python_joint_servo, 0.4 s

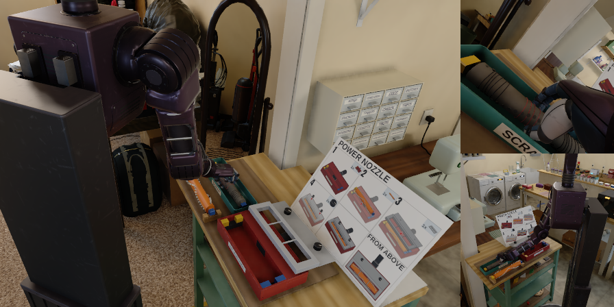R joints 14 -2 -27 47 -57 -56 103, 479 -140 35, 20 -19 -96, 70 -66 27, 30, tips 12 19 105, 20 61 105, 5 61 105, -9 36 47, -18 35 43. Torso joints 934. Base. Camera -481 -496 854, 78 29 -56, 37 -93 4
arm.servo_j([0.251, -0.037, -0.479, 0.816, -1.002, -0.977, 1.799])
arm.gripper.move(0.030)
arm.move_thumb(0.012, 0.019, 0.105)
arm.move_index(0.020, 0.061, 0.105)
arm.move_middle(0.005, 0.061, 0.105)
arm.move_ring(-0.009, 0.036, 0.047)
arm.move_little(-0.018, 0.035, 0.043)
torso.move(0.934)
base.move(0.000, 0.000, 0.000)

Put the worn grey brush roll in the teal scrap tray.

arm.servo_j([0.176, -0.017, -0.490, 1.019, -1.033, -1.071, 1.726])
arm.gripper.move(0.047)
arm.move_thumb(0.013, 0.009, 0.105)
arm.move_index(0.020, 0.067, 0.105)
arm.move_middle(0.005, 0.067, 0.105)
arm.move_ring(-0.009, 0.034, 0.051)
arm.move_little(-0.018, 0.033, 0.046)
